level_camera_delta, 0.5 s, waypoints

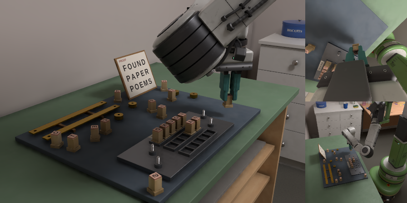R 204 308 846, 0 100 0, 99 0 15, 16. Base. Camera 385, 0 36 93, 100 0 0

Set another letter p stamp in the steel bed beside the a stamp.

R412420395500560501484 B500500500
